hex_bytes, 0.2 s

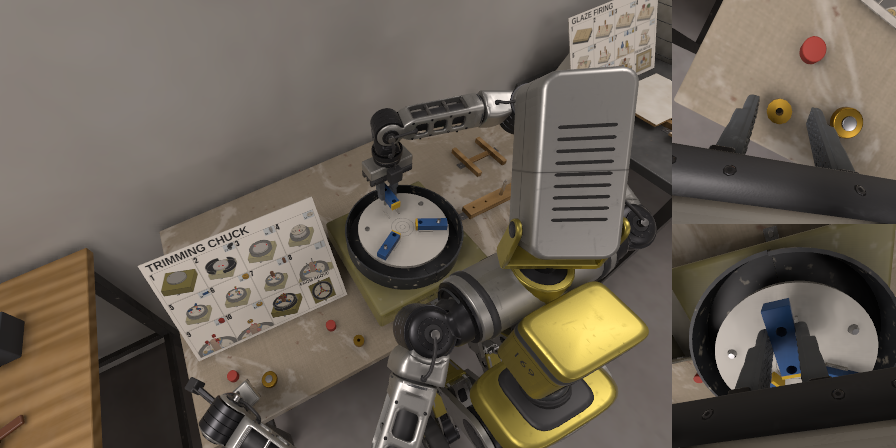R 51 694 598, 0 100 0, 90 0 43, 23. L -327 848 140, -26 93 27, 73 0 68, 48. Base. Camera 895, -10 80 59, 99 12 0

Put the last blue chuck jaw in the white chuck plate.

8067F3838800800800E1D800800800800800800900800800800
